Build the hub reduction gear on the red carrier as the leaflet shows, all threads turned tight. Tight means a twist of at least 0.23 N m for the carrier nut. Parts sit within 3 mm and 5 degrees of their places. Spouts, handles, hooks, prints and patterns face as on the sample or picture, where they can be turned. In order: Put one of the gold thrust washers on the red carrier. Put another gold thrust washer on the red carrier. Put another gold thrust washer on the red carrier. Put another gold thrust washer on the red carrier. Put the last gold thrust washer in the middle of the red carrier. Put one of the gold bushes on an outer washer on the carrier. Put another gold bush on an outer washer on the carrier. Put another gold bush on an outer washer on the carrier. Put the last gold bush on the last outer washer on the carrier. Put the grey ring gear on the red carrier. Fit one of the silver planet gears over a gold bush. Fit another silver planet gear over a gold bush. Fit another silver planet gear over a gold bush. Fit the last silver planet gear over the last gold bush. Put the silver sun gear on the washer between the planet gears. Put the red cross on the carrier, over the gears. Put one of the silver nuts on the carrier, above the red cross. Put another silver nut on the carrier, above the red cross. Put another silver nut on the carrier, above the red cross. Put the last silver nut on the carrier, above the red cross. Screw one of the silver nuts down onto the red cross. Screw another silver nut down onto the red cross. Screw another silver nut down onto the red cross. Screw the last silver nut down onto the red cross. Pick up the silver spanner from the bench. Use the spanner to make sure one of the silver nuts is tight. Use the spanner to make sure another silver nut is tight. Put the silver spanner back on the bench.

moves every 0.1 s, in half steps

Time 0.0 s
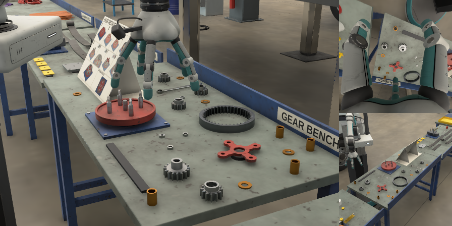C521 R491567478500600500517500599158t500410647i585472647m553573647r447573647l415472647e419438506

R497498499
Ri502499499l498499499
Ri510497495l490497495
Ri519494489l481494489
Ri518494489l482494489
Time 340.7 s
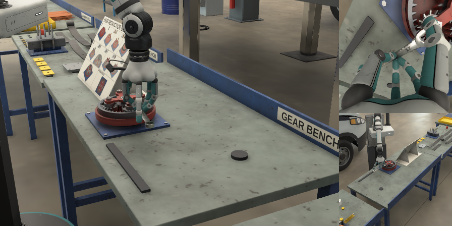C521 R475615565500600500595500530007t500490645i590471645m506511646r494510646l411471645e419470588

R491500509
R491500509
R491500509
R491500512
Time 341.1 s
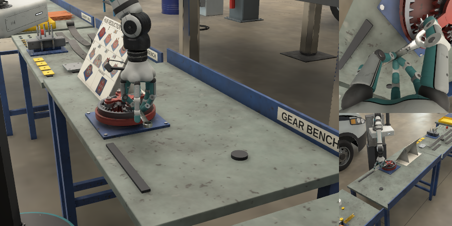C521 R474616567500600500595500530007t500490645i590471645m506511646r494510646l411471645e419470589

R493498513
R494498510500498500500
R494498510500496500500
R493498508
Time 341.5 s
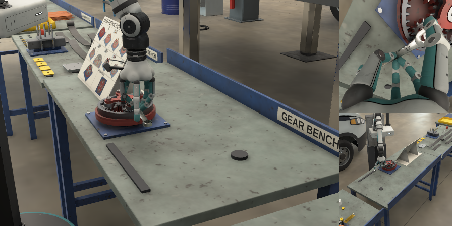C521 R473616570500600500595500532007t500489645i590471645m506510646r494510646l411471645e419469590

hold
hold
R498496501
hold
R497498499500502500500
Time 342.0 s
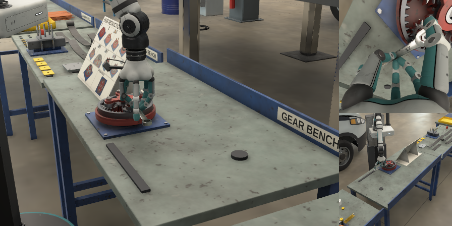C521 R473616570500600500595500532007t500489645i590471645m506510646r494510646l411471645e419469590

R495498498500506500500
R489496497500514500500
R484496495500522500500
R478498494500530500500
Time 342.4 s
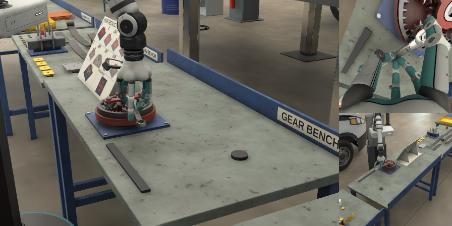C521 R471616569500600500598500520007t500489645i590471645m506510646r494510646l411471645e418468590

R474498494500534500500
R472498495500536500500
R471498498500536500500
R474498498500534500500
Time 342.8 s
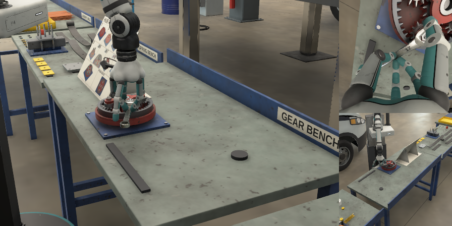C521 R465616569500600500600500494007t500490645i590471645m506510646r494511646l411471645e416466589

R477498499500530500500
R479498500500524500500
R482498501500518500500
R485498501500514500500
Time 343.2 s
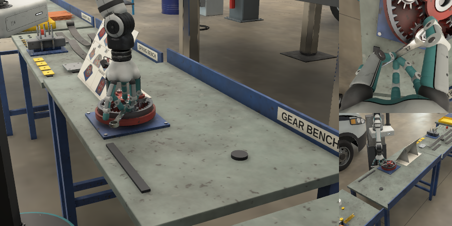C521 R462616569501600500598499478007t500490645i590471645m506510646r494511646l411471645e415465588

R488498502501510502500
R492498502501506502500
R494498501
hold
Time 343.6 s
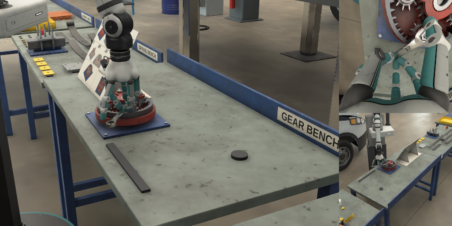C521 R461616569501600500596499473007t500490645i590471645m506510646r494511646l411471645e415464588

hold
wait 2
R500498500500492500500
R506498499500486500500
R505498497501488502500
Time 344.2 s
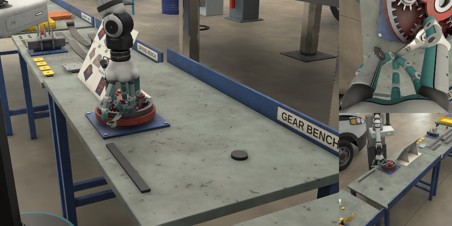C521 R462616569501600500598499478007t500490645i590471645m506510646r494510646l411471645e415464588

R501498493501496502500
R498496488
R498494483499502498500
R499494478
